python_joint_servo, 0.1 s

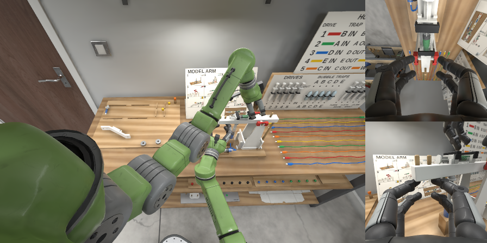R joints -44 6 14 68 -89 -45 -160, 628 115 174, 99 10 9, 10 -100 1, 20, tips 18 -18 147, 18 18 147, -18 18 146, -18 -18 146. L joints -9 41 28 56 70 -132 -83, 688 7 278, 24 -41 -88, 86 51 0, 46, tips 18 31 147, 18 -31 147, -18 -30 147, -18 31 147. Torso joints 774. Base. Head 29 49. Camera 103 38 768, 58 32 -75, 48 -88 0
right.servo_j([-0.769, 0.105, 0.245, 1.192, -1.547, -0.793, -2.790])
right.gripper.move(0.020)
right.move_thumb(0.018, -0.018, 0.147)
right.move_index(0.018, 0.018, 0.147)
right.move_middle(-0.018, 0.018, 0.146)
right.move_ring(-0.018, -0.018, 0.146)
left.servo_j([-0.162, 0.714, 0.492, 0.973, 1.223, -2.300, -1.445])
left.gripper.move(0.046)
left.move_thumb(0.018, 0.031, 0.147)
left.move_index(0.018, -0.031, 0.147)
left.move_middle(-0.018, -0.030, 0.147)
left.move_ring(-0.018, 0.031, 0.147)
torso.move(0.774)
base.move(0.000, 0.000, 0.000)
head.move(0.501, 0.848)

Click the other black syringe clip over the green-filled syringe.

right.move_thumb(0.018, -0.018, 0.146)
right.move_index(0.018, 0.018, 0.146)
right.move_middle(-0.018, 0.018, 0.147)
right.move_ring(-0.018, -0.018, 0.147)
left.servo_j([-0.187, 0.774, 0.477, 0.902, 1.190, -2.347, -1.417])
left.gripper.move(0.025)
left.move_thumb(0.018, 0.019, 0.147)
left.move_index(0.018, -0.019, 0.147)
left.move_middle(-0.018, -0.018, 0.147)
left.move_ring(-0.018, 0.019, 0.147)
head.move(0.503, 0.848)
